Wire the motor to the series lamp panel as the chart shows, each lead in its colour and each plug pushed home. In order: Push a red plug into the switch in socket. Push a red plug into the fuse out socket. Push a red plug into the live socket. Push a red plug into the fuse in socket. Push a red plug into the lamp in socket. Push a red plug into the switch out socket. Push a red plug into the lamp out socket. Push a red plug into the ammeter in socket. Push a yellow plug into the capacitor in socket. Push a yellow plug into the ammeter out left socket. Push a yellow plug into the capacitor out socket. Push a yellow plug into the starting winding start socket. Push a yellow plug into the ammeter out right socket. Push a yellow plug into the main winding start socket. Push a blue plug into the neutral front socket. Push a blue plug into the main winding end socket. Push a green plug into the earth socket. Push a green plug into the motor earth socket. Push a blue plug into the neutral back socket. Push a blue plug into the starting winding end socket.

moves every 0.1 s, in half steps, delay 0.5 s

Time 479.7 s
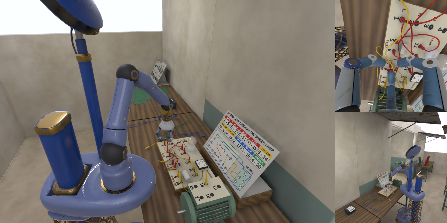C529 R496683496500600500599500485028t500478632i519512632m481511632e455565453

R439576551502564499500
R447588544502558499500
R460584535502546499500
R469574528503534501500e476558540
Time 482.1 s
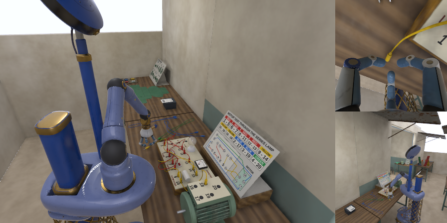C529 R465717521504600502535500406028t500478632i519512632m481511632e435590478

R500518500501496497500
R502510499
hold
hold
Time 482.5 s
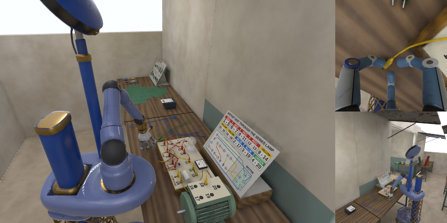C529 R466723522520598509554497416028t500478632i519512632m481511632e428594479

Rt500501500i500499500m501499500
Rt500507500i495496500m506497500
Rt500511500i490494500m510494500
Rt500503499i496498498m504498498
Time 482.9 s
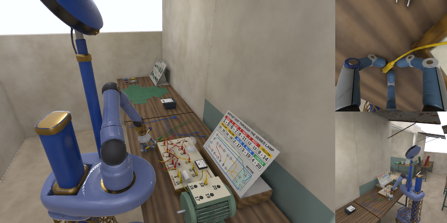C529 R466726522521597510556497417028t500478632i519512632m481511632e428596480

Rt500509494i488493491m512493491
Rt500516488i481488483m519488482
Rt500518487i480487482m521487481
Rt500517488i483488485m516488485
Rt500514492i487491490m511490490
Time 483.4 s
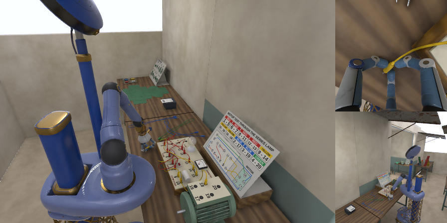C529 R466726522521597510556497417015t500485633i513508632m487508633e428596480

Rt500512493i489491492m509491492
hold
Rt500512493i490492493m508491492
hold
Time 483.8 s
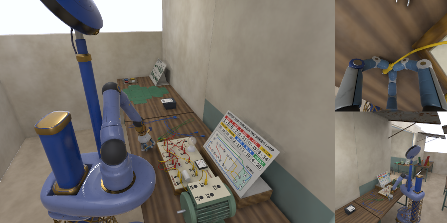C529 R466726522521597510556497417006t500486631i508507628m495507628e428596480

Rt500511494i491492494m507492493
R500498500
R500490500i492492494m506492494e510490497
R500482500497500504500i492493495e517484493
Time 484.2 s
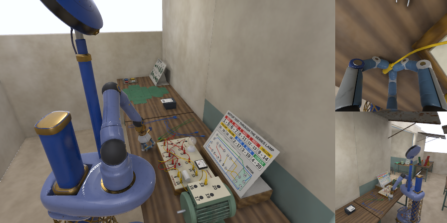C529 R466725522521597510556497417007t500486632i508507629m495507629e428596480

R503464501494500514500t500510494i493493495m506492494e535472488
R503444501489500526500e555460484
R504436503487500527500t500511494i492492494e559460482
R504446503488500524500t500512493i491492493m508492493e547472486
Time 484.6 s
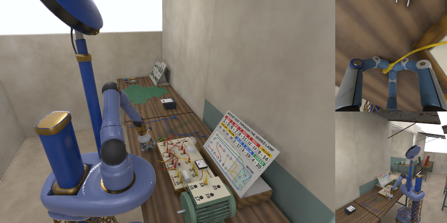C529 R466725522521597510556497417007t500486632i508507629m494507630e429595480

R503468501492500515500t500513492i490491492m509491492e530486493
R502486499t500512492i491492493m508491492
Rt500510494i493493495m506493494
Rt500508495i495494496m504494496
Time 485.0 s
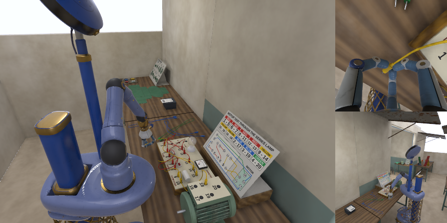C529 R466715522507600504556499417007t500486633i508507630m494507630e438588477

Ri495494497m503494496
Rt500508495
R502496499i496495497
R503492496498498501500m503494497
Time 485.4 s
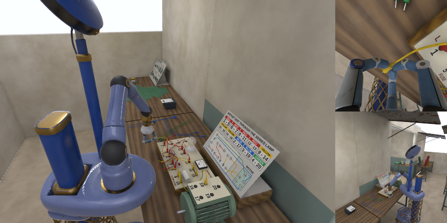C529 R466710522500600500556500417007t500486633i508507630m494507630e442586476

R508482494498496501500
R513474491500494500500
R517464484500490500500
R521454480500488500500
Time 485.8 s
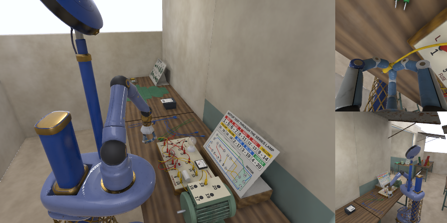C529 R466710522500600500556500417007t500486633i508508630m494508631e442585475

R526444477500486500500t500508496
R532434474500482500500
R536428470498480501500t500509495i495494496m504494496
R539422463497478499500i494494496m505494495
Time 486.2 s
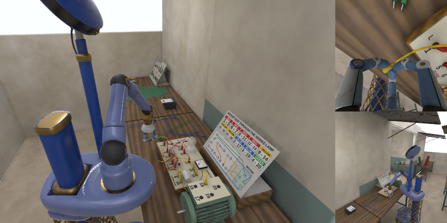C529 R468705520500600500560500420007t500486633i508508631m494508631e443582472

R544414454497476499500t500510494i494493495m505493495
R548408445498474501500
R555406437498472501500t500509494
R558406430498470501500i495494496
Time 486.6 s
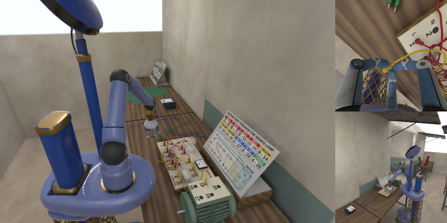C529 R475691514499600500570501428007t500486634i508508631m494507631e446572463

R562408424497468499500
R562412417497468499500
R562418412498468501500
R564422407498468501500t500509495m504494496
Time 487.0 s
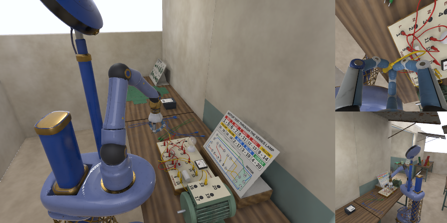C529 R485672503500600500582500443007t500486634i508508631m494507631e450561448

R564428403497468499500
R563432396497468499500
R561440397497470499500
R561444397497470499500
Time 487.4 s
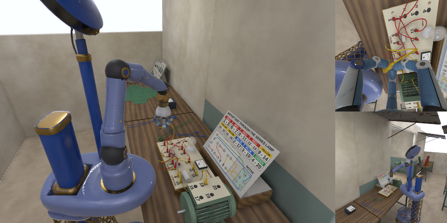C529 R498654486500600501593500464007t500486634i508508631m494507631e453554429

R557452404496472500500
R550456412496476502500
R546460421498478501500
R541464428499480498500
